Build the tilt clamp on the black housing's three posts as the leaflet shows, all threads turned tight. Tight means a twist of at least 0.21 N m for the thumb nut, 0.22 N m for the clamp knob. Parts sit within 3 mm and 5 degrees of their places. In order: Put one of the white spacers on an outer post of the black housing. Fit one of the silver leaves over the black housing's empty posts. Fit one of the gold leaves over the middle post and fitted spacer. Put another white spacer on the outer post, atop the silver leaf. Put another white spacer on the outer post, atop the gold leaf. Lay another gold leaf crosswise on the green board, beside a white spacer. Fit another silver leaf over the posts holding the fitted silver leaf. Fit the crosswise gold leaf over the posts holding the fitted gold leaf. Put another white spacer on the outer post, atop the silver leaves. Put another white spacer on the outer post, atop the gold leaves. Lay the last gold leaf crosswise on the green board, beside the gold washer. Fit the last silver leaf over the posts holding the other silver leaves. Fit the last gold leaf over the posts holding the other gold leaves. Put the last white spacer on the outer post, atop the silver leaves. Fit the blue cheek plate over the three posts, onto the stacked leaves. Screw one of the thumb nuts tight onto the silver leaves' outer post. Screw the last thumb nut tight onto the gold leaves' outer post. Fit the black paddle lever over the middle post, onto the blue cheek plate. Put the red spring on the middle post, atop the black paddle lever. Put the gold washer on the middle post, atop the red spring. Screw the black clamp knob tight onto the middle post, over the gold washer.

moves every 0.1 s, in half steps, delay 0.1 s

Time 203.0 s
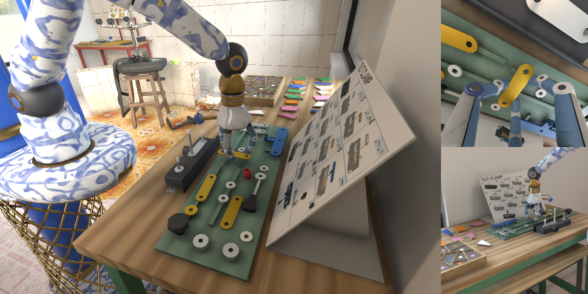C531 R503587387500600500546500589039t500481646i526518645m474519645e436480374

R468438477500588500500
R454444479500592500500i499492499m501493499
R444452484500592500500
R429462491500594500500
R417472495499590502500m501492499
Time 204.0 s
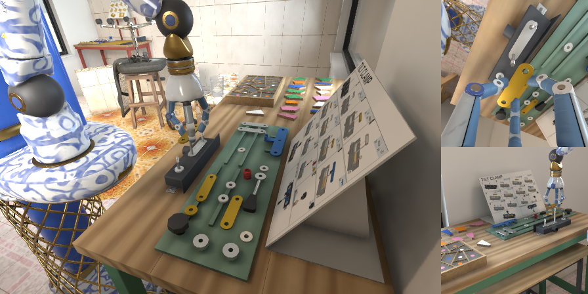C531 R475567382500600500594500466040t500480647i526517646m473517645e406461386

hold
Ri496493498
R500500500499500502500
hold
hold
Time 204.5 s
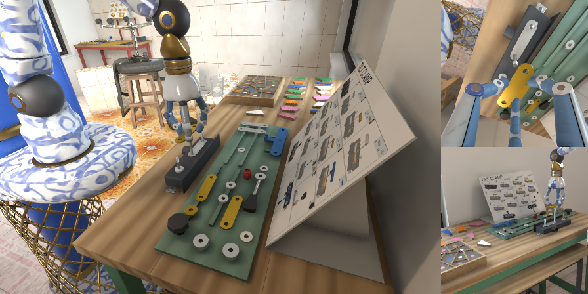C531 R474567382500600500593500463039t500480647i525518645m474518645e406461386

R486500503498498495500
R474500507495498490500
R476500506497498490500
R486502503
R496506500499500497500
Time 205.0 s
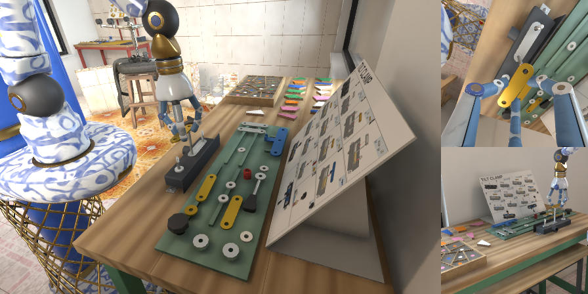C531 R471567383505600498593494464039t500480647i525518645m474518645e400459388

R500506500
R500508500500500500500
R500508500
R500504500
hold
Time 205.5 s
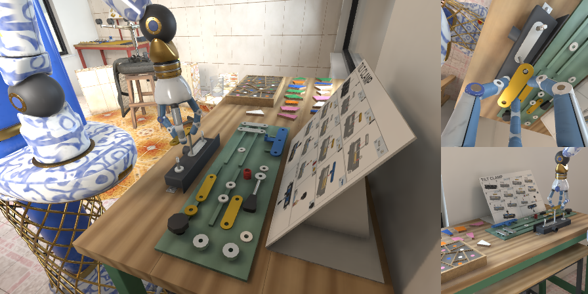C531 R470569383506600498593494464039t500480647i525518645m474518645e400459388

hold
hold
hold
R498510499
R498518499
R500518500
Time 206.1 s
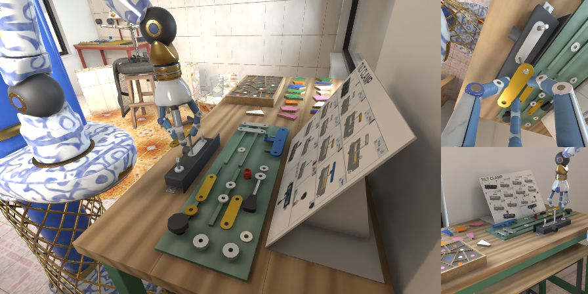C531 R470571383506600498593494464039t500480647i525518645m474518645e401459388

R500512500
R500506500
hold
hold
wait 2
R500510500
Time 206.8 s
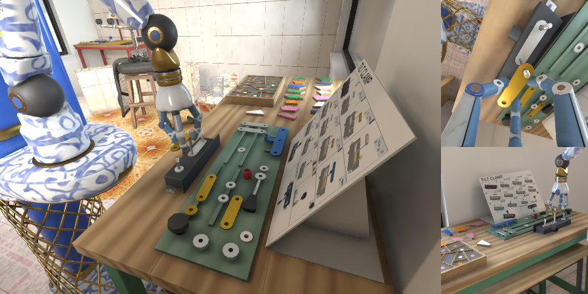C531 R470573383506600498593494464039t500480647i525518645m474518645e403460388

R500520500
R500526500
R500524500
R498518499
R500512500
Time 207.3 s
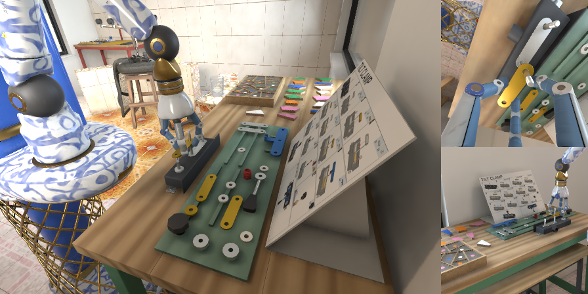C531 R470579383506600498593494464039t500480647i525518645m474518645e407461386

R500506500
hold
hold
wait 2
R500508500
R499516502
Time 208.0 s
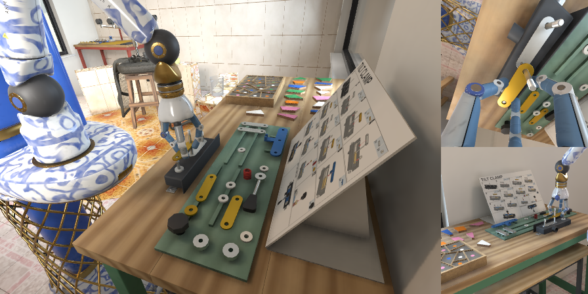C531 R470580383506600498593494464039t500480647i525518645m474518645e407461386

R499518502
R498514499
hold
hold
hold
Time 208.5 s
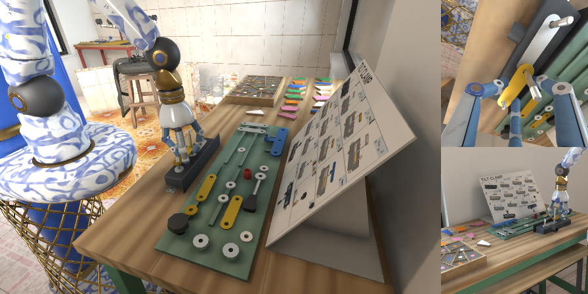C531 R470584383506600498593494464039t500480647i525518645m474518645e410462386

hold
hold
R500510500
R500520500
R503518499504500512500
R504510500509500521500
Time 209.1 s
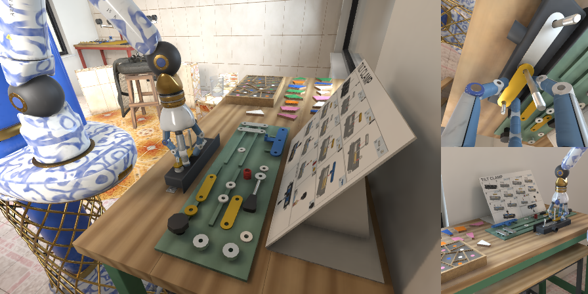C531 R470586383505600498593495464039t500481647i525518645m474518645e412463385

R503504499507500515500
R500500500
hold
hold
Rt500507497i497495499m503496499
Rt500502499i499498500m501499500
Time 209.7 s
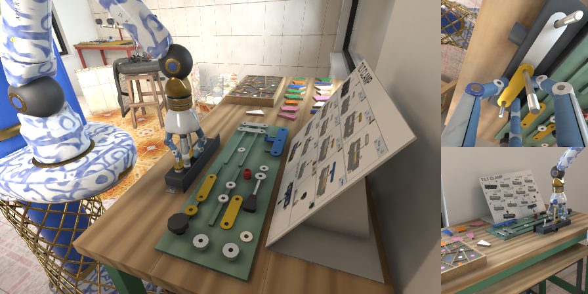C531 R470587383495600502593505464038t500481647i525518645m474518645e417465383

Rt500499500i501500500m499500500
Rt500499500i501501500m499500500
Rt500498500i502501500m498501500
Rt500498500i502501500m497501500
Rt500493499i506502500m494503500
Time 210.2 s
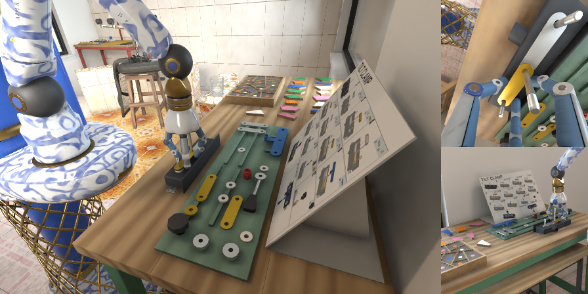C531 R470587383496600502593505464043t500478647i527519646m473519645e417465383

Rt500487500i508502501m493502501
Ri506501501
Rt500492500i503499501m497499501
R500498500i500498500m500498500
R500490500m502498500
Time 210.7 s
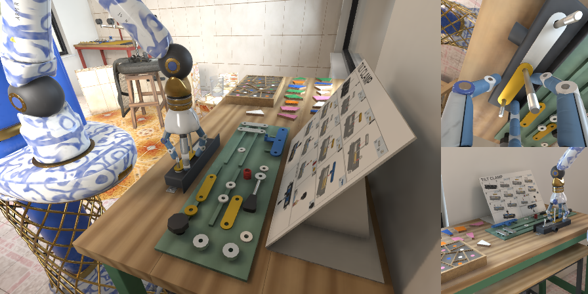C531 R470587383496600502593505464060t500465647i533521647m466521646e417465383

R500482500m504498500
R500478500i498498500
R498478499
R498486499i498499500
hold
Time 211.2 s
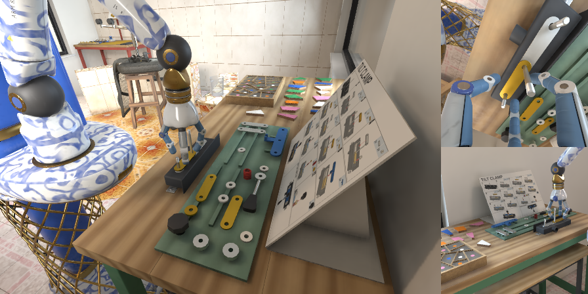C531 R470582383496600502593505464056t500464647i532518646m469518646e414464384

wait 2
R500500500t500498501i502501501m498501501
Rt500487503i511506503m488506503
Rt500470504i526515504m474515504
Rt500463500i533519500m465520500
Rt500469497i530517497m470517497
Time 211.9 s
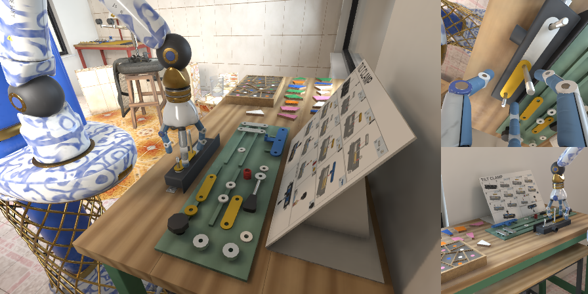C531 R470582383496600502593505464093t500444651i547527651m453527650e414464384

Rt500482496
Rt500489497
hold
hold
Rt500501500
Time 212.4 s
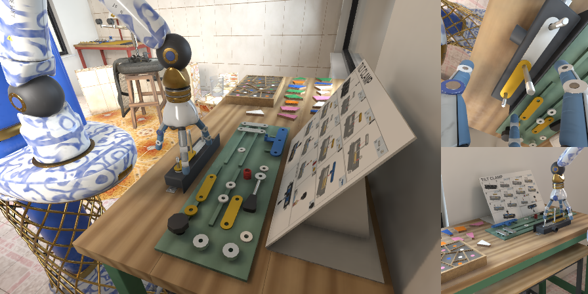C531 R470582383496600502593505464142t500417646i571541647m430541647e414464384

R500494500t500512500i496498500m505497500
R500484500t500514501i491495500m510495500
R500464500t500512500i490494500m510494500
R500444500t500508500i491495500m509495500
R500424500t500506500i491495500m509494500
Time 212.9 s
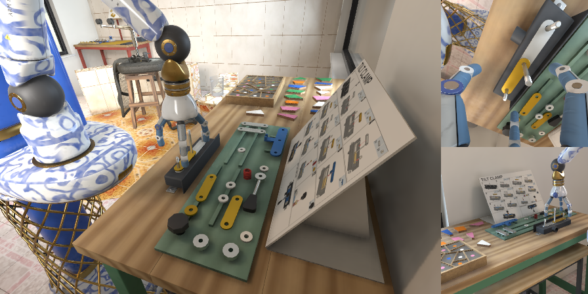C531 R470577383496600502593505464124t500431647i561535647m439535647e411463384

R500410500i491495500m510494500
R504412500t500504500i491495500m509495500
R510430497t500506500i491495500m510495500
R524458494499498502500t500507500i491495500m510495500
R541488492t500508500i491495500m510494500
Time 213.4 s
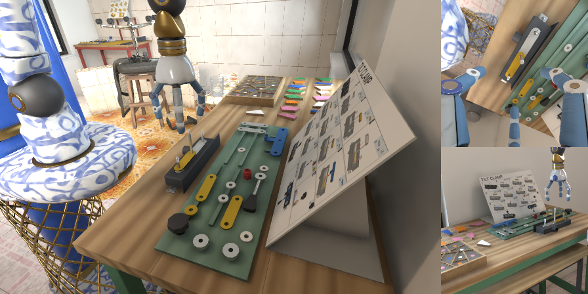C531 R472555382496600502593505464095t500441647i547527647m454527647e401459387

R564514489500496500500t500508499i490494499m510494496
R580530485499494497500t500508499i490494495m510494492
R587540485499494497500t500508500i490494491m510494489
R588544486499494497500t500509500i490494488m511494489
R588548486500494496500t500511494i490494490m510494493
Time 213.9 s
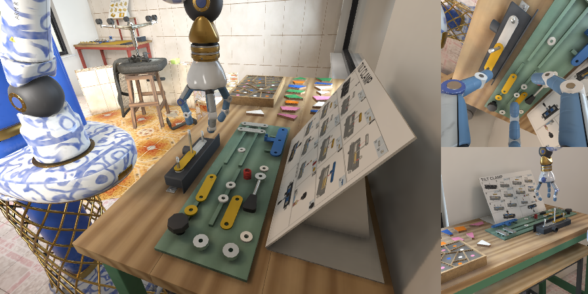C531 R491562379496600501595504468066t500451647i533519641m469518638e416465383

R588552488500494496500t500512490i490494494m509494496
R584554492500492496500t500512487i491495497m507496499
R582560496500490496500t500512491i494497499
R575564498498490495500t500509495i496498499
R565566503498492495500t500506499
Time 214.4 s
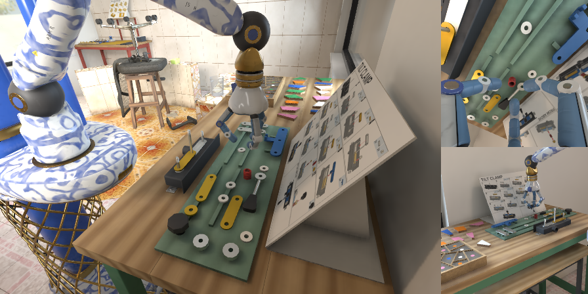C531 R514576377497600501597503475036t500470633i521512633m480512633e438480379

R551560506500494496500t500505500
R533550504500494496500t500504500
R516536502t500498500i494497497m506497497
R504520500t500502500i499500500m500500499
Ri501500501m499500500
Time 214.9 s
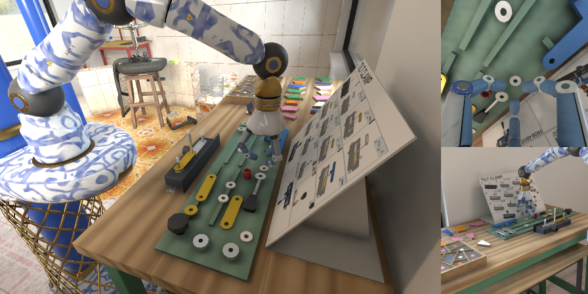C531 R523589378499600500598500480028t500475633i518510631m482510632e449493379

R500502500
hold
hold
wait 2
R500516500
R502532501e510516491
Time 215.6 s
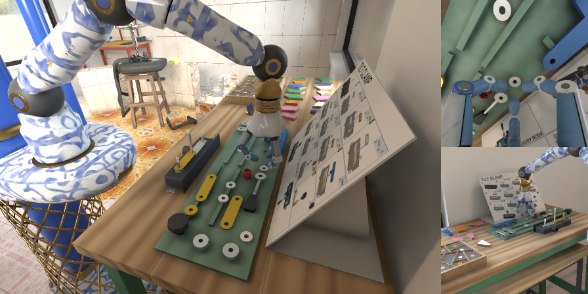C531 R523590378500600500598500480029t500477633i520511633m480511632e449493379

R502536501
R500528500
R499516502
R500504500
hold
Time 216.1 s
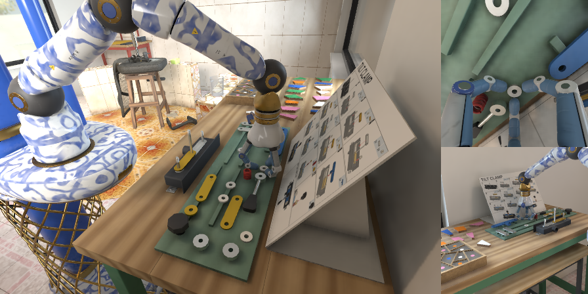C531 R524597378500600500598500480029t500478633i519511632m480511632e451497377

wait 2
R501498498
R501496498t500503500i498499500m502499500
Rt500505500i495498500m504498500
hold
Rt500504500i495498500m504498500
Rt500504500i496497500m504498500
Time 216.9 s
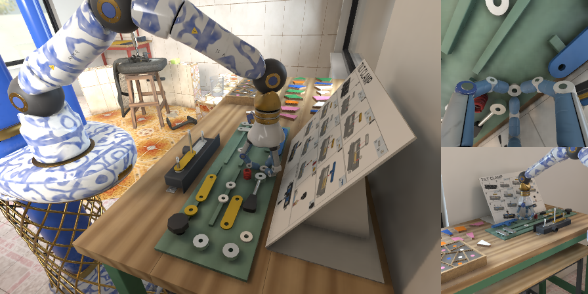C531 R524597378500600500598500480021t500482633i516510633m483510633e451496377

Ri496497500m504498500
Rt500499500i500499500m501500500
Rt500501498i496499497m503498498
Rt500503497i493497495m506497496
Rt500504497m506496496
Rt500505497i493496495m507496495
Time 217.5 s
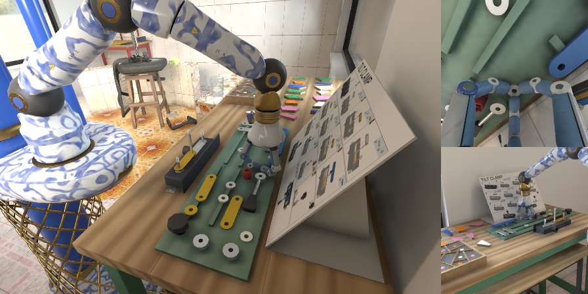C531 R524597378500600500598500480017t500483633i514508633m485508633e451496377

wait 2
R499484502
R492466505
R462460522500504500500
R429462542500506500500
R405464557500508500500
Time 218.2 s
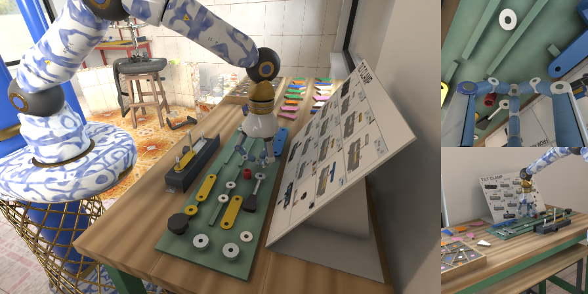C531 R518590381500600500598500478017t500483633i514508633m485508633e448491379

R393466565502510501500
R391466571501512503500
R395466572501512503500
R409472567501512503500
R429476559501512503500
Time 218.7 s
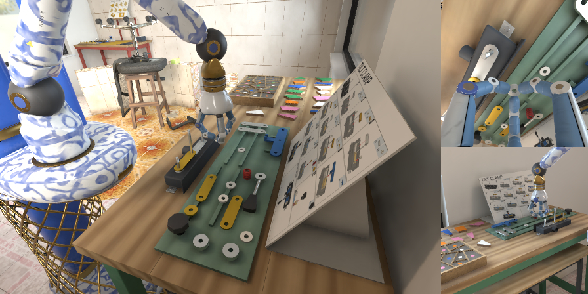C531 R488581400501600500595499467017t500483633i514508633m485508633e424468389

R458486538499510502500
R478494520
R491498507501502503500
hold
hold
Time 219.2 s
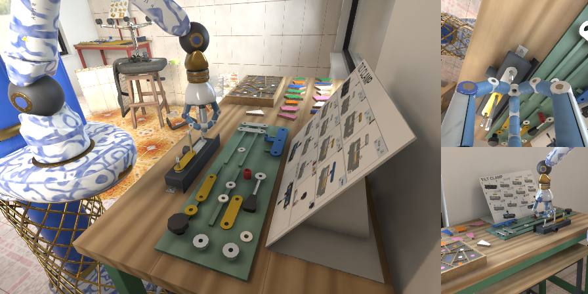C531 R482579406500600500593500463017t500483633i514508633m485508633e419466391

hold
hold
R495500509
R490500516
R490502516
R494506511
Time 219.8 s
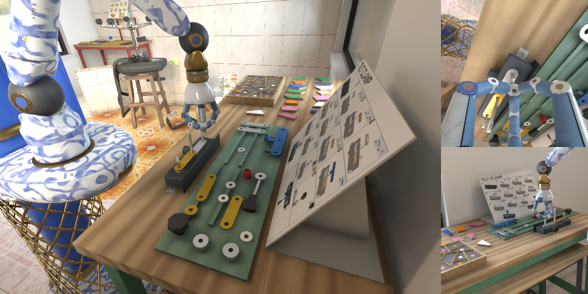C531 R481579408500600500593500463017t500483633i514508633m485508633e419465392

R499514504
R500526500
R500542500
R500552500
R500538500
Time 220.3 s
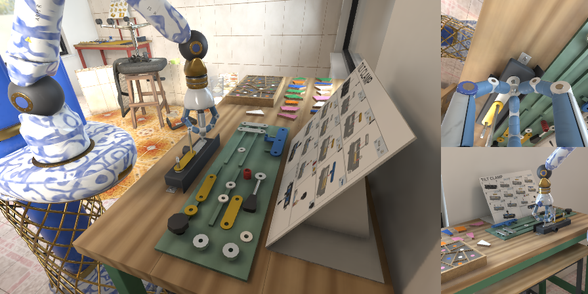C531 R480585409500600500593500463017t500483633i514508633m485508632e422467393

R500516500
hold
Rt500506496i494495496m507497496
hold
hold
Rt500503498i497498498m504498498
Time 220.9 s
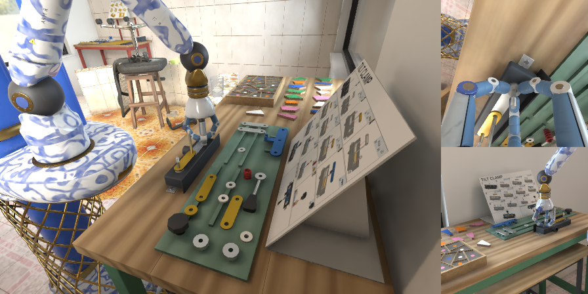C531 R480590409500600500593500463017t500483633i514507633m485508632e425469393

Rt500499500i499500500m500499500
Ri501501500m499500500
Rt500498500i502501500m498501500
Rt500497500i503502500m497502500
Rt500496500i504502500m496503500
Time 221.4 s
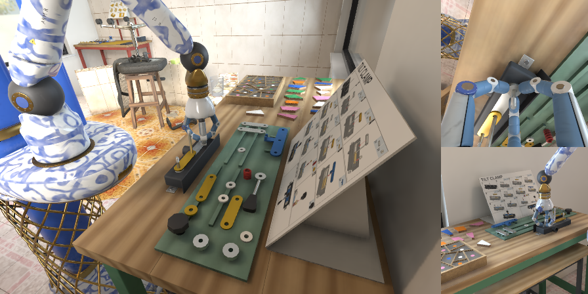C531 R480590409500600500593500463021t500481633i516508633m484509632e425469393

Rt500495500i505503500m496503500
R500500500
Rt500498500
Ri501501500
R500490500t500501500i499500500m501500500
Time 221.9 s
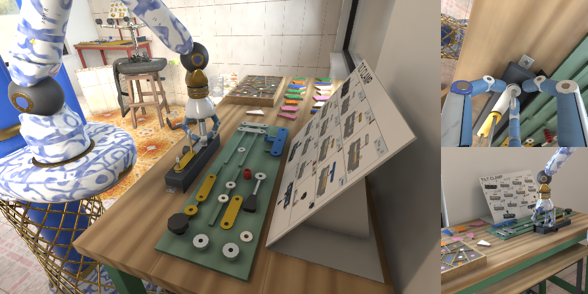C531 R480590409500600500593500463030t500476633i520511633m480511632e426469393

R501474498i499500500m501500500
R513470477
R535482445
R554496416
R564502400
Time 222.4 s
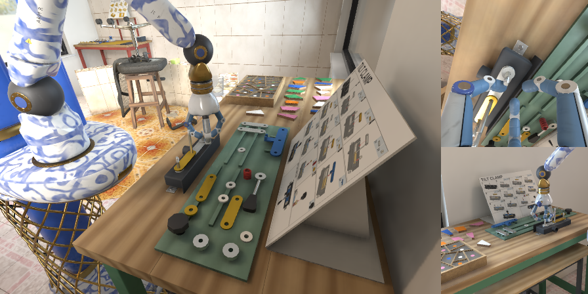C531 R486585401500600500593500463029t500477633i520511633m481511632e424468390

R568504391
R571506388
R567506388
R559506385
R544506382
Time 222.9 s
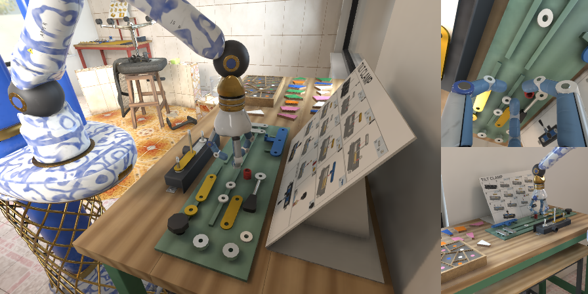C531 R504586372499600501593501463029t500477633i520511633m481511632e435478378

R529508374
R510508374
R492510371
R481508382
R478506403
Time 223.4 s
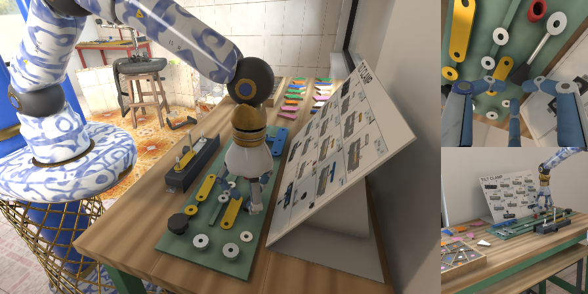C531 R508589337500600501593501463029t500477633i520511633m481511632e440488362

R481506429e489514462
R489502462
R495500483
R500500496
hold
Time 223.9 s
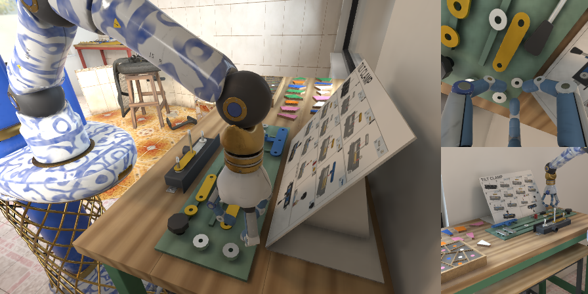C531 R505590324500600500593500463029t500477633i520511633m481511632e438491354

hold
hold
hold
R504516500
R509530499
R507534498
